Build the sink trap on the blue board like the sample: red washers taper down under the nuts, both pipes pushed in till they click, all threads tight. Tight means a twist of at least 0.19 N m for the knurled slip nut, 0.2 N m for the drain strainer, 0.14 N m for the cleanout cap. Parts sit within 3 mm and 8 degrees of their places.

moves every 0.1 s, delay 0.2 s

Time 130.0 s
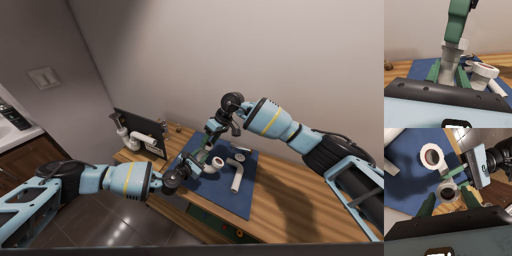C540 R518609347464593490428466440058e592571299 L513622350561515578575521437035e409587294

R500500500497506499490
R500500500490525497490
R500500500483543495500
R500500500481550494500
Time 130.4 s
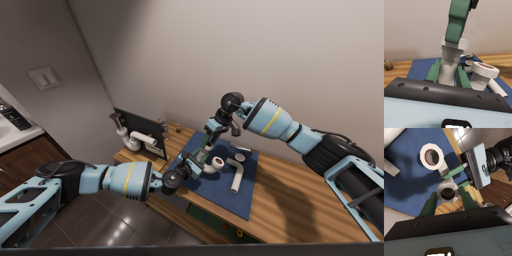C540 R518609347464593490427466441052e592571300 L513622350561515578575521437035e409587294

R500500500480551494500
R499500500480550494500
R499500500480551495500
R499500500481551495500
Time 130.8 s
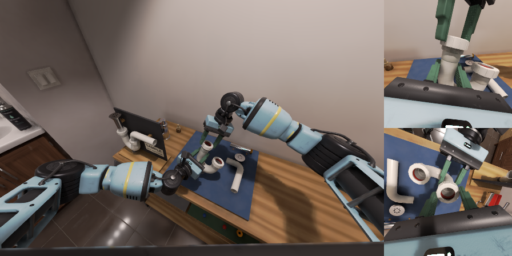C540 R518609347465593490407466514052e592571300 L513622350561515578575521437035e409587294

R499500500481551495500
R499500500481551495500
R499500500481551495500
R499500500481551495500
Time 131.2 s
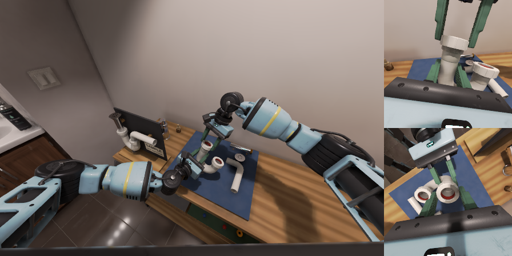C540 R518610347465593490436484575052e592571300 L513622350561515578575522437035e409587294

R499500501481551495500
R499500501481551494500
R500500501481551494500
R500500500481551494500
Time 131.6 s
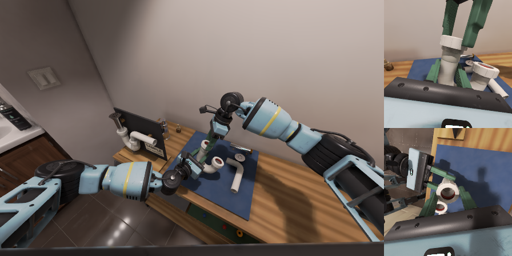C540 R518610347465593489516518597052e592571300 L513622350561514578575522437035e409587294

R500500501481551494500
R500500501481551494500
R500500501481551494500
R500500501481552493500
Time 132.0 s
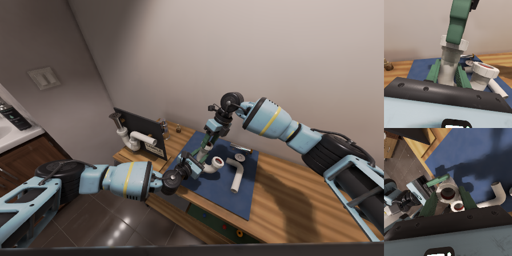C540 R518610347464593489578536550052e592571300 L513622350561514578575521437035e409587294

R500500501481551493500
R500500501481551494500
R500501501481551494500
R500500501481551494500
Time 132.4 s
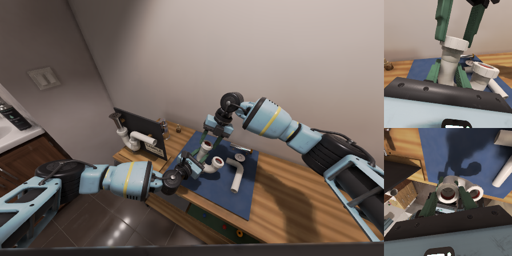C540 R517610347465593489592533481052e592570300 L513622350561515578575521437035e409587294

R500500501481551494500
R500500500481551494500
R500500500481551494500
R500500501480551494500
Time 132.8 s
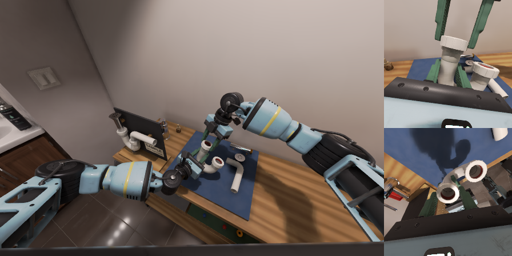C540 R517610347465593490545507411052e592570300 L513622350561515578575521437035e409587294

R500500501483545495500
R500500501491525497500
R500500500497508499500
hold
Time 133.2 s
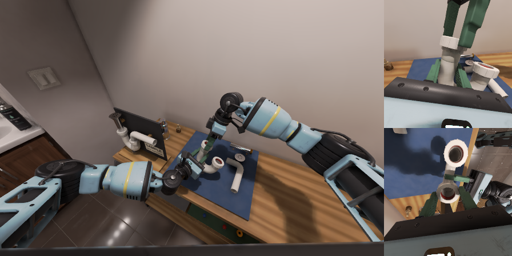C540 R517610347465593490473479406052e592570300 L513622350561515578575521437035e409587294

hold
R500500500501500501510
hold
R500500500500500500500
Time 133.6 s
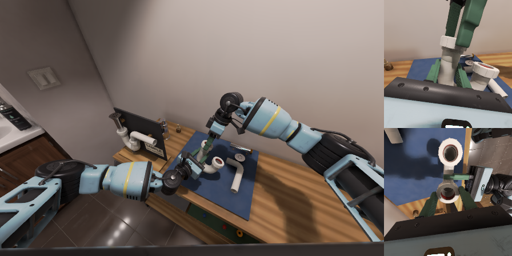C540 R517610347465593490467477409052e592570300 L513622350561515578575521437035e409587294

L500500500
R500500500502494501500
R500500500510475503500
R501500500517458505500
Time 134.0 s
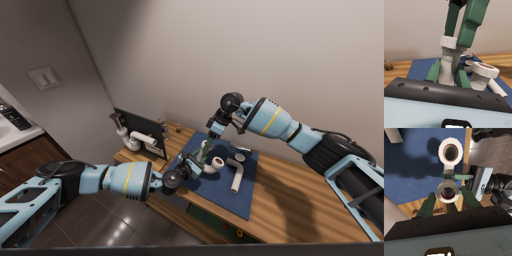C540 R517610347464593490468478408062e592570300 L513622350561515578575521437035e409587294

R500500500519451506500
R500501500520449506500
R500500500520449506500
R500500500520449506500
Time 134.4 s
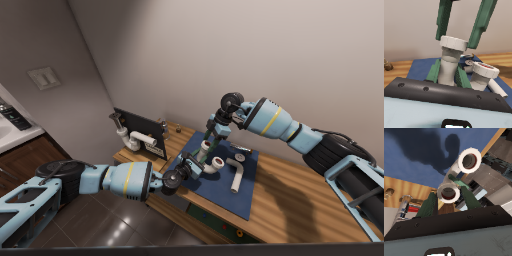C540 R517610347464593490529501404062e592570300 L513622350561515578575521437035e409587294

R500500500520449506500
R500500500520449505500
R500500500520450505500
R500500500520450506500
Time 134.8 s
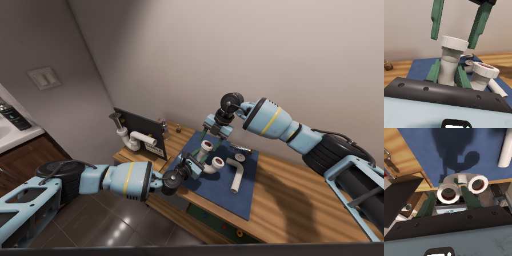C540 R517610347464593490580525446062e592571300 L513622350561515578575521437035e409587294

R500500500519449506500
R500500500519449506500
R500500500520450506500
R500500500520450506500
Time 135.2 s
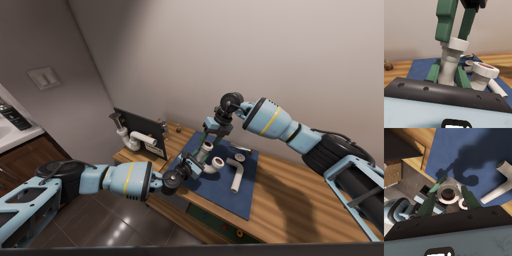C540 R517610347465593490586537535062e592571300 L513622350561515578575521437035e409587294

R500500500519449506500
R500500500519449506500
R500500500520450506500
R500500500520449506500
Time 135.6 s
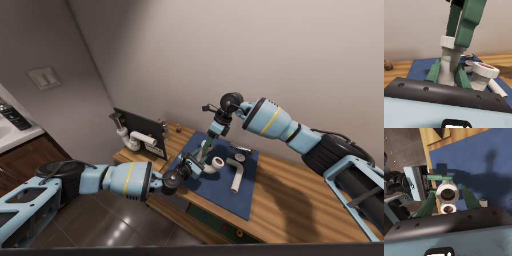C540 R517610347465593490533523592062e592571300 L513622350561515578575521437035e409587294

R500500500519449506500
R500500500519449506500
R500500500520450506500
R500500500520450506500
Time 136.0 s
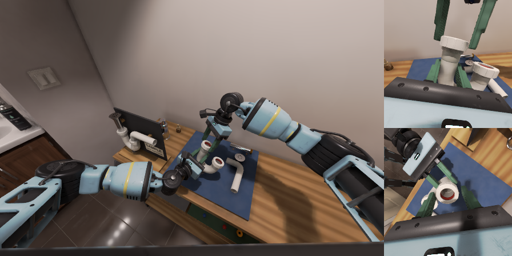C540 R517610347465593490458494590062e592571300 L513622350561515578575521437035e409587294

R500500500519450506500
R500500500519449506500
R500500500520449506500
R500500500520449506500
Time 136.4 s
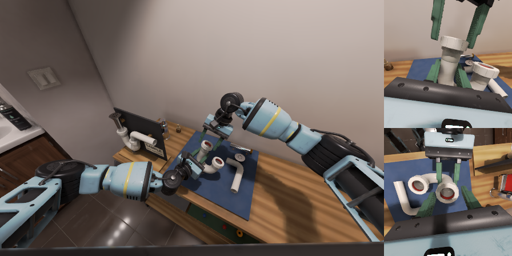C540 R517610347464593490410469532062e592571300 L513622350561515578575521437035e409587294

R500500500520450506500
R500500500517456505500
R500500500510474503500
hold
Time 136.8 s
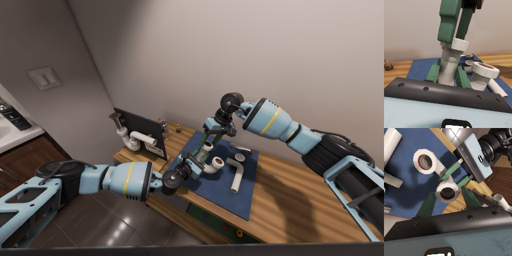C540 R517610347464593490415463461062e592571300 L513622350561515578575521437035e409587294

hold
R500500500500501500460
R500500500500500500460
R500500500500500500460
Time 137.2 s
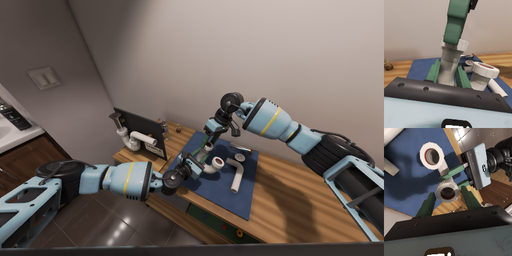C540 R517610347464593490428466440062e592571300 L513622350561515578575521437035e409587294

R500500500500500500490
R500500500499501499490
R500500500494515498490
R500500500486535496500
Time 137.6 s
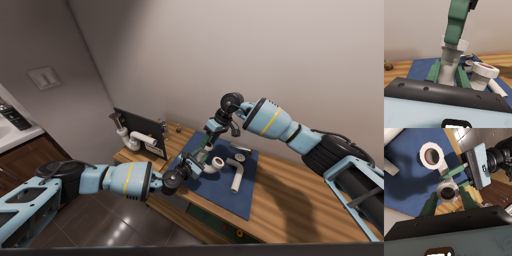C540 R517610347464593490427466440052e592571300 L513622350561515578575521437035e409587294

R500500499482548495500
R500500499481551494500
R500500499480551494500
R499500500480551495500
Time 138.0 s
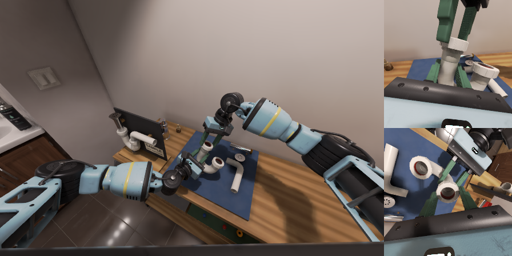C540 R518610347465593491407464494052e592571300 L513622350562514578575522437035e409587294

R499500500480550495500
R499499500480550495500
R499499500481551495500
R499499500481551495500
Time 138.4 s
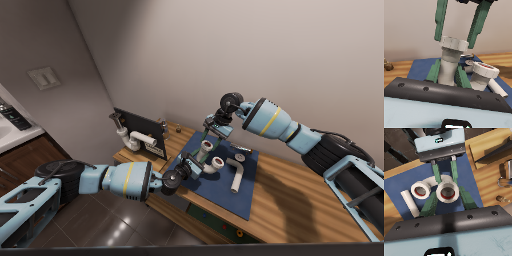C540 R518610347465593490429481568052e592571300 L513622350561514578575521437035e409587294

R499500500481551495500
R499500500481551495500
R499500501481551495500
R499499501481551494500
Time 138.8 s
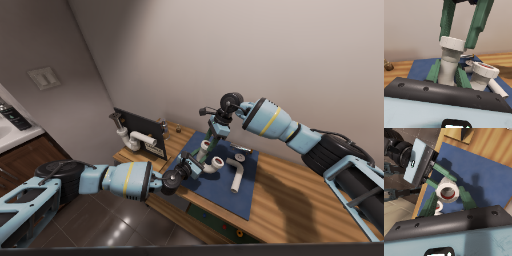C540 R518610347465593489497510599052e592571300 L513622350561514578575522437035e409587294

R499499501481551494500
R499500501481552494500
R500500501481551494500
R500500501481551494500
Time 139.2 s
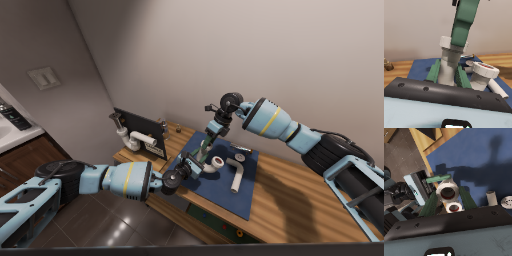C540 R517610347465593489566533567052e592571300 L513622350561514578575521437035e409587294

R500500501481551494500
R500500501481551494500
R500500501481551494500
R501500501481551493500
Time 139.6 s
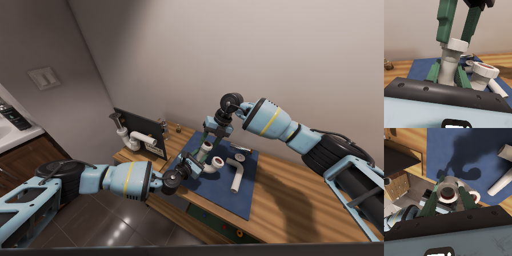C540 R517610347464593489593535492052e592571300 L513622350561515578575521437035e409587294

R501500502481551493500
R501500502481551494500
R501500501481551494500
R501500501481551494500
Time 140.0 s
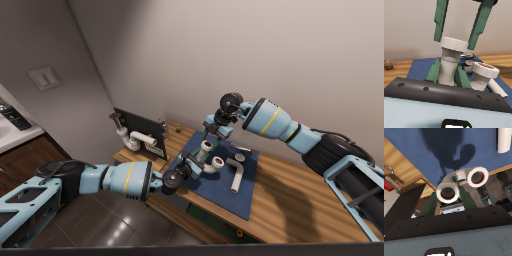C540 R517610347465593489561514422052e592571300 L513622350561515578575521437035e409587294

R500500501481551494500
R500500501481550494500
R500500501487536496500
R501500501494516498500
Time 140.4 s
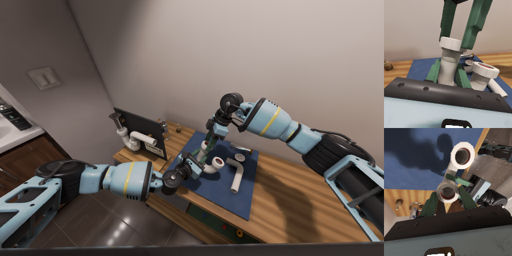C540 R517610347465593490489485402052e592571300 L513622350561515578575522437035e409587294

hold
hold
R500500500501500500510
hold
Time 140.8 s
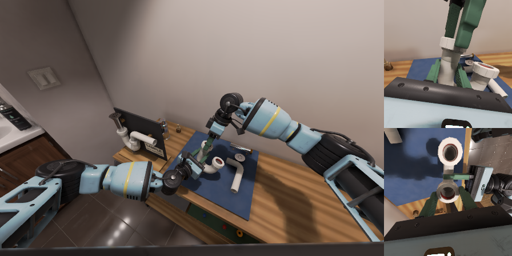C540 R517610347465593489466477409052e592570300 L513622350561515578575521437035e409587294

hold
hold
R500500500500499500500
R500500500506484502500
R500500500514464504500
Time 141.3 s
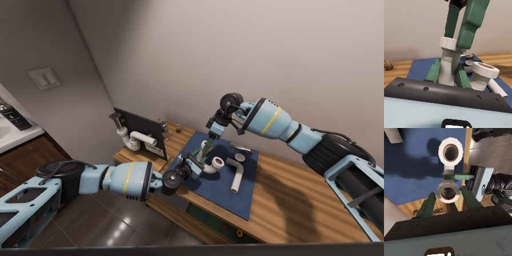C540 R517610347465593490466478409062e592570300 L513622350561515578575521437035e409587294

R500500500518453506500
R500500500519450506500
R500500500520450506500
R500500500520450506500
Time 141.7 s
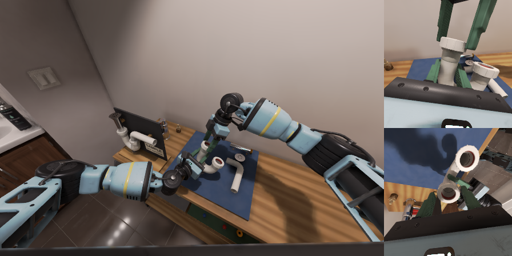C540 R517610347464593490520497402062e592571300 L513622350561515578575521437035e409587294

R500500500520450506500
R500500500520449506500
R500500500520449506500
R500500500520449506500
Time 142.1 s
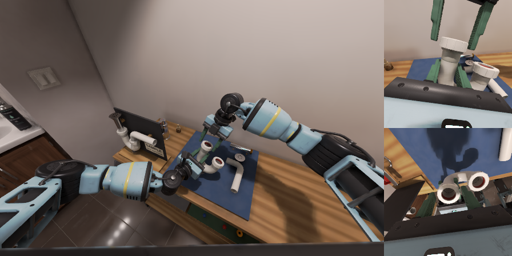C540 R517610347464593490580525446062e592571300 L513622350561515578575521437035e409587294

R500500500520450505500
R500500500520450505500
R500500500519449506500
R500500500519449506500
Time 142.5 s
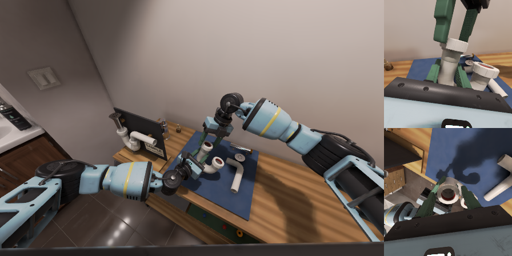C540 R517610347465593490590537524062e592571300 L513622350561515578575521437035e409587294

R500500500520449506500
R500500499520450506500
R500500500519449506500
R500500500519449506500
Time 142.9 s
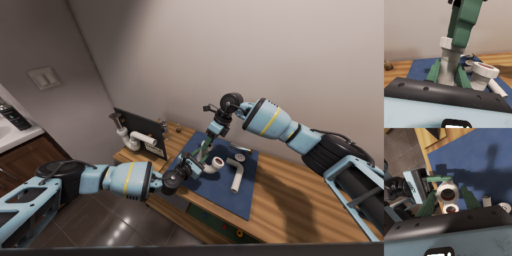C540 R517610347465593490541525588062e592571300 L513622350561515578575521437035e409587294

R500500500520450506500
R500500500520450506500
R500500500519449506500
R500500500519449506500
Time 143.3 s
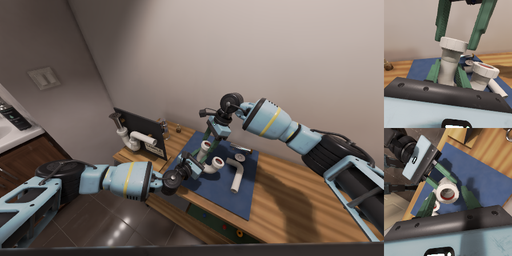C540 R517610347465593490467497594062e592571300 L513622350561515578575521437035e409587294

R500500500520449506500
R500500500520449506500
R500500500520450506500
R500500500520449506500
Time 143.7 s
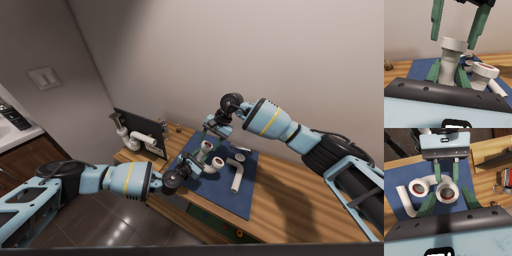C540 R517610347464593490413471541062e592571300 L513622350561515578575521437035e409587294

R500500500520449506500
R500500500519450506500
R500500500513465504500
R500500500506485501500
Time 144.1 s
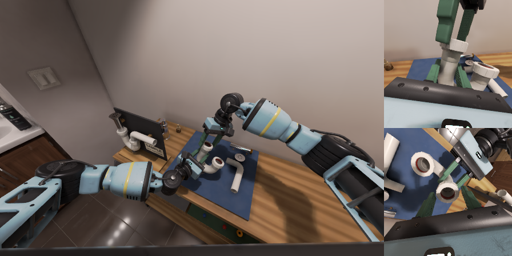C540 R517610347464593490412463471062e592571300 L513622350561515578575521437035e409587294

hold
R500500500500500500500
hold
R500500500500500500460
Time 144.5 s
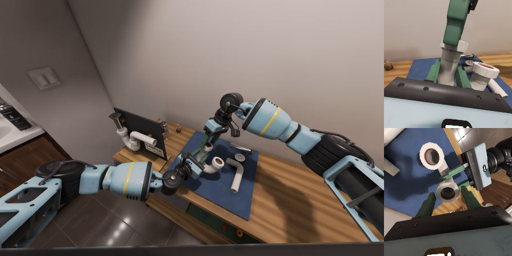C540 R517610347465593490427466440062e592571300 L513622350561515578575521437035e409587294

R500500499500500500460
R500500500500500500490
R500500500500500500490
R500500500500501500490
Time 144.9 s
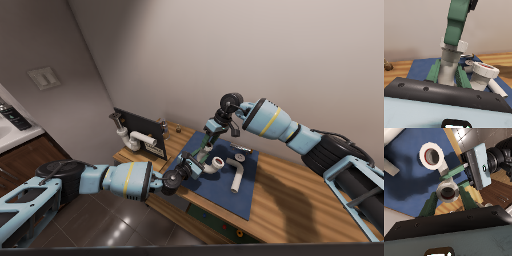C540 R517610347464593490427466440053e592571300 L513622350561515578575521437035e409587294

R500500500494515498500
R500500500486535496500
R500500500482547495500
R500500500480551494500
R500500500480551494500
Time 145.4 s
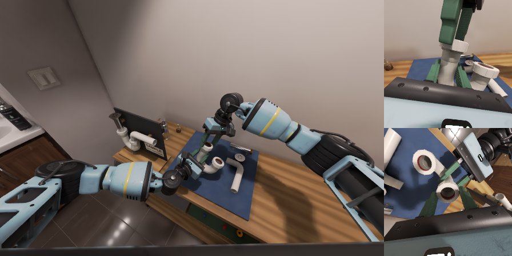C540 R517610347465593490411463474052e592571300 L513622350561515578575521437035e409587294

R499499500480551494500
R499499499481551495500
R499500499481551495500
R499500500481550495500
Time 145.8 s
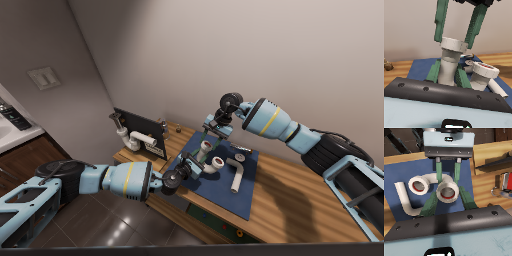C540 R518610347465593490419476553052e592571300 L513622350561514578575521437035e409587294

R499500500481551495500
R499499500481551495500
R499499500481551495500
R499499501481551495500
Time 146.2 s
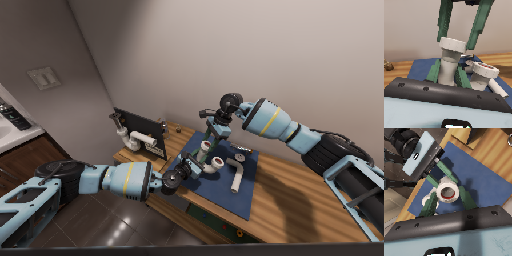C540 R518610347465593489478503598052e592571300 L513622350561514578575522437035e409587294

R499500501481551495500 L501501499499500500500
R499500501481551494500
R499500501482551494500
R500499501484544495500
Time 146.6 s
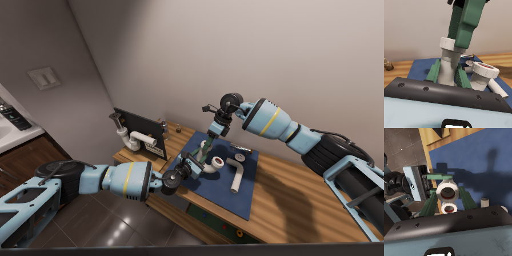C540 R517610347464593489551529581052e592571300 L513622350561514578575521437035e409587294

R500500501488534496500
R500500502493520497500 L501500499
R500500501498508499500
hold
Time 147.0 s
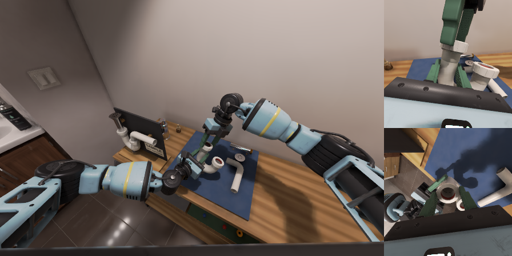C540 R517610347464593490587537532052e592571300 L513622350562515577575521437035e409587294

R500500500500501500500
hold
hold
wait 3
R500500500497508499500
